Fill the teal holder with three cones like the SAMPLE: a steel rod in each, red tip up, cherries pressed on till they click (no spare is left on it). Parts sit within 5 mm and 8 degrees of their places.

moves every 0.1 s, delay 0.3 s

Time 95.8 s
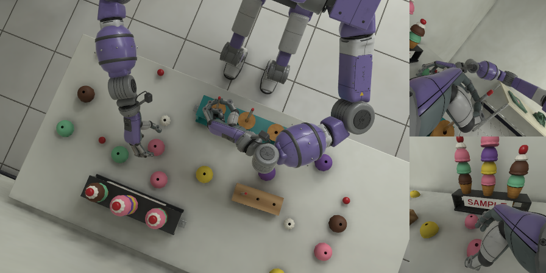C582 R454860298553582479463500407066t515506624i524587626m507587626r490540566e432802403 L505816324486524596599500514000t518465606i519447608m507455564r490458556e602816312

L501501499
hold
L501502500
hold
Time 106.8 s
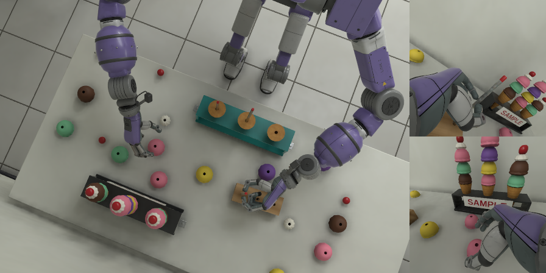C582 R454860298553582479463500407066t515506624i524587626m507587626r490540566e432802403 L524847256404524512512500599004t517467607i518441608m507456574r490460566e627824324

Lt500500499i500501499
Lt501498498i501503498m499500499r500500499
Lt501497498i501504497m500500497r500500497
hold
Lt500495498i500505498m500500497r500500497
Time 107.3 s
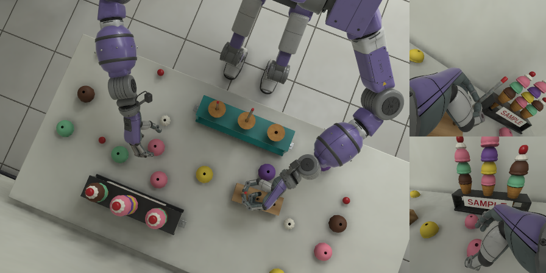C582 R454860298553582479463500407066t515506624i524587626m507587626r490540566e432802403 L524847256404524512512500599000t517466607i519446609m507456574r490460566e627824324

Li501505498m500500497r500500497
Lm500500497
Lm500500497r500499497
L500497500
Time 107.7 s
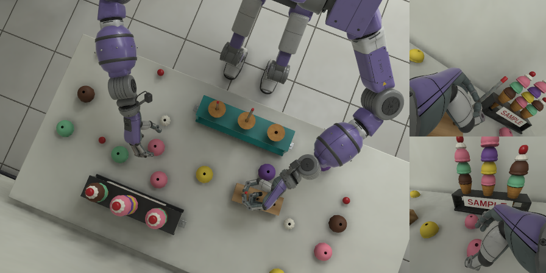C582 R454860298553582479463500407066t515506624i524587626m507587626r490540566e432802403 L524847256404524512512500599000t518465606i519447608m507456571r490460563e627824324

L500484500m500500497r500499498
L500469500
L501458500m500499497r500499498
L503456503501502500500
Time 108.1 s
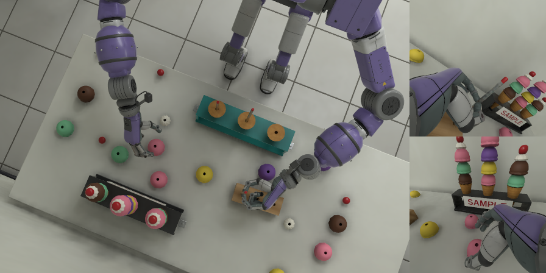C582 R454860298553582479463500407066t515506624i524587626m507587626r490540566e432802403 L524847256404524512512500599000t517465606i520448608m507456567r490459559e627823324

L509458514501508500500
L515464526500514500500
L519472535500518500500e524497516
L520476538500519500500
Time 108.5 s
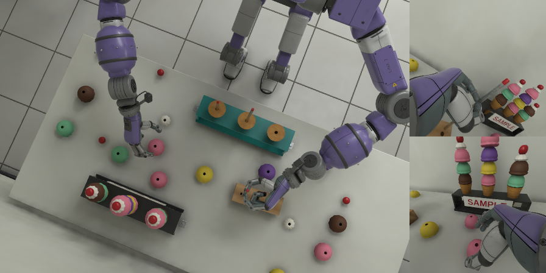C582 R454860298553582479463500407066t515506624i524587626m507587626r490540566e432802403 L524832257404524513513500599000t517465606i520448608m507455564r490458557e633807317

L521478540500521500500
L521482540500521500500
L521484542500521501500
L521486543500521501500
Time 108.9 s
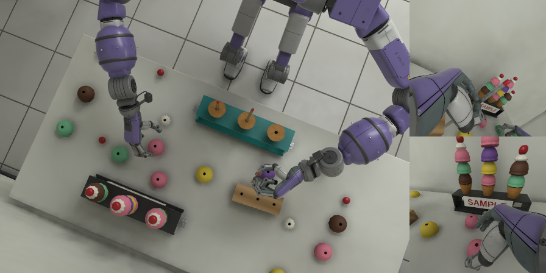C582 R454859298553582479463500407066t515506624i524587626m507587626r490540566e432802403 L532819270409524533534499594000t517465606i520448608m507455564r490458557e643802322

L522489543500521501500
L521492541500520500500
L519494537500518500500
L514496529500515501500
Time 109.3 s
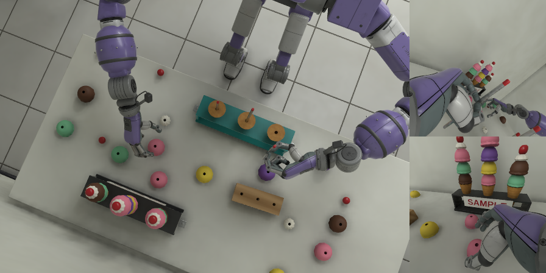C582 R454860298553582479463500407066t515506624i524587626m507587626r490540566e432802403 L541812288422524558559499581000t517465606i520448608m507455564r490458557e650801328

L508498517500509501500
Lt502496499r500499500
hold
hold
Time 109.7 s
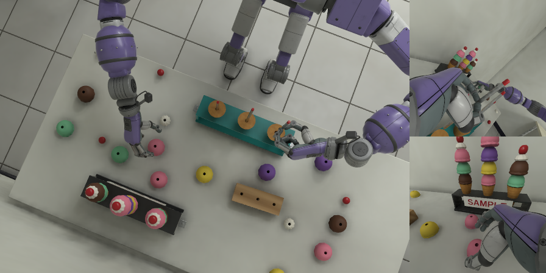C582 R454860298553582479463500407066t515506624i524587626m507587626r490540566e432802403 L549809304438524574577500564000t517465606i520448608m507455564r490458557e654799332

L501503500
L503506501
L504510502
L504512502
